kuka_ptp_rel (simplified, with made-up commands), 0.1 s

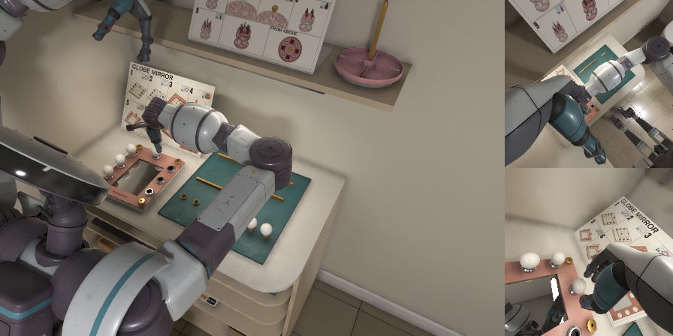R joints 126 13 -94 97 65 -58 47, 714 244 106, 1 0 -100, 71 70 1, 41, tips 21 27 153, 34 88 155, 9 87 154. L joints 163 39 -88 82 132 -115 45, 574 155 588, -68 0 -74, -71 27 65, 119, tips 21 14 152, 30 -130 154, 6 -130 154. Torso joints 354. Base. Camera -89 -512 1017, 65 28 -70, 42 -91 3

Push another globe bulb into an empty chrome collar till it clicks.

R: PTP_REL {A1 0.10, A2 2.43, A3 0.23, A4 2.07, A5 0.22, A6 -0.11, A7 -0.53}
R: GRIP(53.9)
